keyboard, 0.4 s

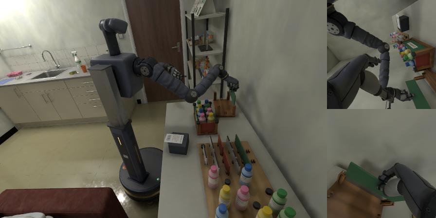R 458 604 1094, 7 100 -1, 98 -7 -17, 0, tips 15 42 124, 24 55 126, 6 55 125, -10 43 56, -22 42 51. L 96 498 1219, 85 28 -44, 41 18 90, 96, tips 15 12 123, 21 -106 124, 4 -106 125, -13 -107 122, -28 -104 102. Base. Camera 1572, -7 54 84, 99 13 0

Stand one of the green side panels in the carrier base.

R> f7
